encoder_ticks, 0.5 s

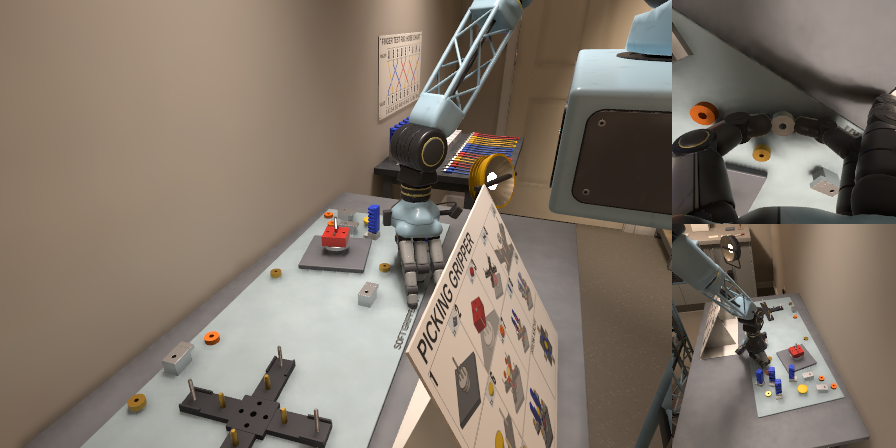R joints 71 75 35 126 -114 36 -67, 413 -235 13, 0 4 -100, -59 81 3, 24, tips 0 -26 158, 30 112 167, 0 21 159, -30 110 167. Torso joints 693. Camera 173 515 505, 44 -79 -43, -88 -47 -4
2852,2904,2444,3481,755,2455,1284,24,0,-26,158,30,112,167,0,21,159,-30,110,167,693

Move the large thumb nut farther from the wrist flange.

2852,2910,2448,3492,714,2482,1320,28,0,-28,158,30,112,168,0,22,160,-30,110,167,693
